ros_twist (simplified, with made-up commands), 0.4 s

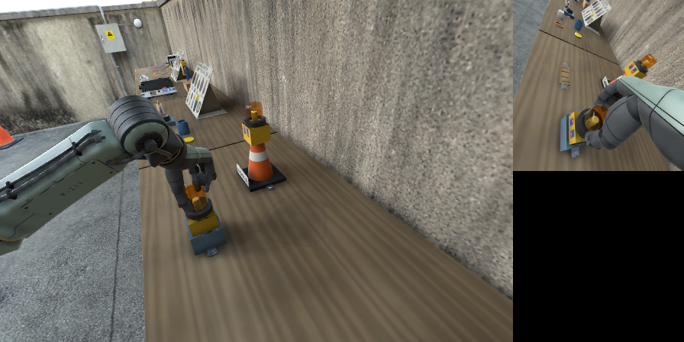R 627 240 148, 1 0 -100, 40 92 0, 60, tips 20 17 149, 31 95 150, 8 96 150, -13 49 79. Base. Camera 699 -263 503, 14 83 -53, 97 -22 -9

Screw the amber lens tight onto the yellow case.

twist: {linear: {x: -0.001, y: 0.002, z: 0.001}, angular: {x: 0.00, y: 0.00, z: 1.46}}
gripper: {position: 0.060}
thumb: {thumb_x: 0.000, thumb_y: 0.000, thumb_z: 0.000}
index: {index_x: 0.000, index_y: 0.000, index_z: 0.000}
middle: {middle_x: 0.000, middle_y: 0.000, middle_z: 0.000}
ring: {ring_x: 0.000, ring_y: 0.000, ring_z: 0.000}
cmd_vel: {linear: {x: 0.000, y: 0.000}, angular: {z: 0.000}}
